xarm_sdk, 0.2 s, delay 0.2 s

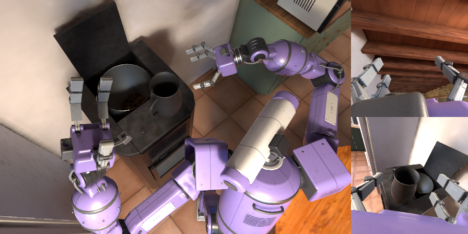R 384 263 1362, -19 92 -34, 98 21 3, 128. L 15 412 1765, 27 -33 90, -90 -42 11, 128. Camera -160 255 2143, 41 6 -91, 9 -100 -2
right.set_servo_cartesian([383.5, 263.1, 1361.6, 175.8, -69.8, 105.9])
right.set_gripper_position(850)
left.set_servo_cartesian([15.3, 412.3, 1765.3, 7.1, -24.6, 112.3])
left.set_gripper_position(850)

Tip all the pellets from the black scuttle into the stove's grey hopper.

finish()
